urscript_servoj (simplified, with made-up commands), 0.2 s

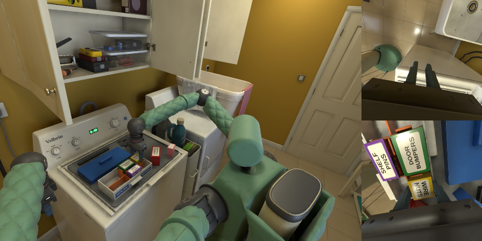R joints 111 8 -96 106 -71 81 -10, 568 224 79, 0 0 -100, 96 28 0, 52. L joints 40 124 -36 123 116 -84 -64, 415 656 148, 0 0 -100, 96 28 0, 20. Torso joints 545. Base. Camera -169 602 785, 64 -60 -48, -64 -77 10
right: servoj([1.9397, 0.1326, -1.6809, 1.8511, -1.2386, 1.4178, -0.1829])
right: rq_move(133)
left: servoj([0.6958, 2.1618, -0.6281, 2.1420, 2.0191, -1.4589, -1.1106])
left: rq_move(208)
set_torso([0.545])
set_base([0.000, 0.000, 0.0000])

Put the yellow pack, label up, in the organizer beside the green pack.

right: servoj([1.9392, 0.1315, -1.6813, 1.8498, -1.2377, 1.4188, -0.1841])
right: rq_move(105)
